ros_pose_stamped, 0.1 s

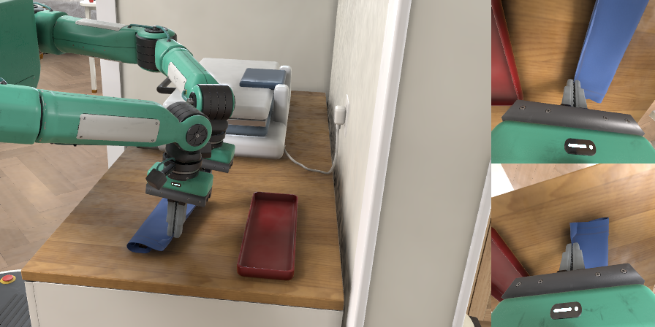R 623 -308 36, -12 0 -99, -99 7 12, 2. L 641 -154 36, -11 1 -99, -99 6 11, 2. Base. Camera 850 -1160 552, -10 91 -40, 99 13 3
right_pose: {position: {x: 0.6230, y: -0.3075, z: 0.0364}, orientation: {x: 0.680, y: -0.731, z: -0.041, w: 0.041}}
right_gripper: {position: 0.0018}
left_pose: {position: {x: 0.6412, y: -0.1539, z: 0.0356}, orientation: {x: 0.683, y: -0.728, z: -0.042, w: 0.037}}
left_gripper: {position: 0.0018}
base: {forward: 0.0000, left: 0.0000, turn_left: 0.000}

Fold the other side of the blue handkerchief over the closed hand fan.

right_pose: {position: {x: 0.6304, y: -0.3083, z: 0.0250}, orientation: {x: 0.680, y: -0.731, z: -0.041, w: 0.039}}
right_gripper: {position: 0.0000}
left_pose: {position: {x: 0.6494, y: -0.1537, z: 0.0244}, orientation: {x: 0.683, y: -0.728, z: -0.042, w: 0.036}}
left_gripper: {position: 0.0000}
